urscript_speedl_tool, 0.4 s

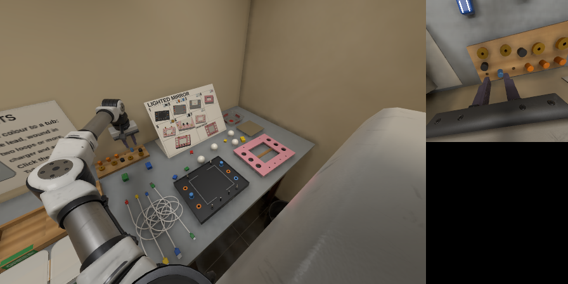R -427 498 570, -10 99 12, -78 0 -63, 29. Base. Head -38 40. Camera 573, 0 65 76, 100 0 0

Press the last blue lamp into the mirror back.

speedl(in_tool([-0.021, 0.014, 0.029, 0.00, 0.00, 0.00]), a=5)
rq_move(188)
set_base([0.000, 0.000, 0.000])
set_head([0.00, 0.00])
